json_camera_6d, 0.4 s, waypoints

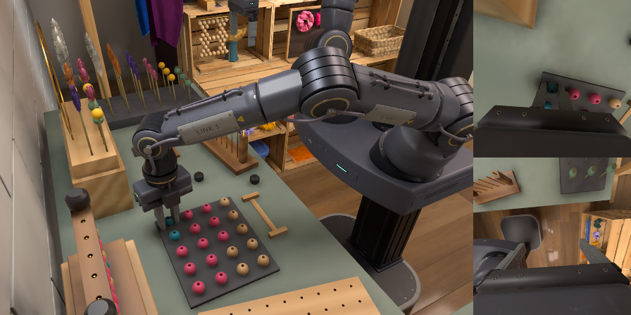R 17 -374 1101, -1 80 60, -44 -54 72, 110. L -151 139 795, -1 80 60, 81 -35 47, 21. Base. Camera 612, 1 -80 -60
{"right": {"position": [0.017, -0.374, 1.101], "rotation": [-0.897, 0.257, -0.361, -0.443, -0.541, 0.715], "gripper": 0.110}, "left": {"position": [-0.151, 0.139, 0.795], "rotation": [-0.583, -0.489, 0.648, 0.812, -0.347, 0.469], "gripper": 0.021}, "base": [0.000, 0.000, 0.000]}

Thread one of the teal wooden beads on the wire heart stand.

{"right": {"position": [0.017, -0.374, 1.101], "rotation": [-0.897, 0.257, -0.361, -0.443, -0.541, 0.715], "gripper": 0.110}, "left": {"position": [-0.146, 0.094, 0.783], "rotation": [-0.583, -0.489, 0.649, 0.812, -0.347, 0.469], "gripper": 0.014}, "base": [0.000, 0.000, 0.000]}
